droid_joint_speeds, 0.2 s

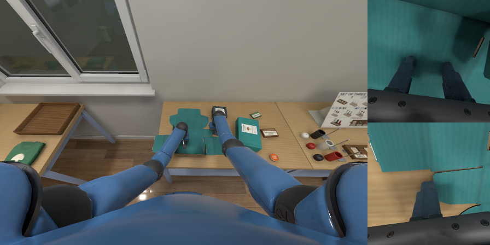R joints 2 36 38 -3 -73 -3, 613 -246 16, 1 -4 -100, -3 100 -4, 0. L joints -25 23 59 0 -82 25, 518 10 15, 1 0 -100, 1 100 0, 50. Torso joints 825. Base. Head 0 55. Camera 99 -1 890, 57 0 -82, 0 -100 0

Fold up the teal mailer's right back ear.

[0.01, -0.35, 0.69, 0.03, -0.08, 0.00, 1.00, 0.00, 0.00, 0.01, 0.00, 0.00, 0.00, 0.47, 0.000, 0.000, 0.000, 0.00, 0.00, 0.00]
